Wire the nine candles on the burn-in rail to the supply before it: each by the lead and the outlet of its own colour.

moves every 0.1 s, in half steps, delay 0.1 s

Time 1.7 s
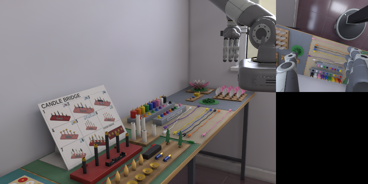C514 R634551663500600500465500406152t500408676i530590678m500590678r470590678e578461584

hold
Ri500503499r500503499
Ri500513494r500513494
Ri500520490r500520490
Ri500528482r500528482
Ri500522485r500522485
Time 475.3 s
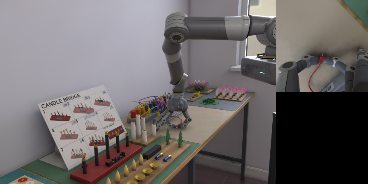C514 R546642618496600500400496502009t500481657i530614666m500513659r470619662e537505547

Ri500493505m500494498r500492506
Ri500492505
Rt500504498r500492506
R504502501t500505498i500495503m500493497
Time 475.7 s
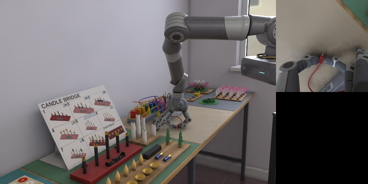C514 R546641618495600500400495502009t500481657i530611668m500513659r470616664e537504547

R506496499i500493504r500492506
R506482499498490498500i500492505
R504462501494476501500r500492505
R493444505489460504500i500494503r500497502
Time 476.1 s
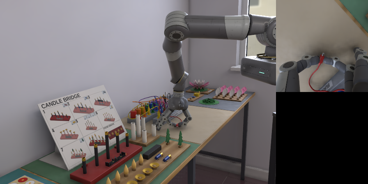C514 R546639618495600499400495496008t500481657i530604672m500513659r470610669e537503547

R482436509486446508500
R462448520482440509500r500496502e511480542
R440470528481438507500i500497501r500497502e511508557
R435492534481442505500i500496501e512526563
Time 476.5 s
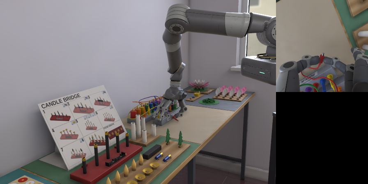C514 R540627621492599485411486457008t500481657i530599674m500513659r470605672e539496553

R442506533483450503500i500496501m500493498r500497501
R459518524489468502500i500497501r500499500
R478526512
R491522505m500492496r500497502
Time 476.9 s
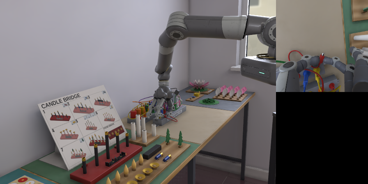C514 R529629627497596473428479433008t500481657i530595676m500513660r470603673e542503566

hold
hold
Rt500505498r500499500
R498500500
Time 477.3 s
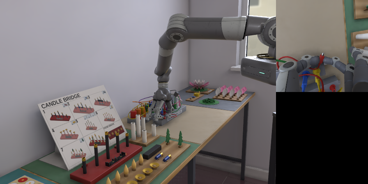C514 R529631627497596473428479434008t500481657i530594676m500513660r470600675e542505567

hold
Rr500498501
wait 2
R500504500498498498500
R500512500493498493500
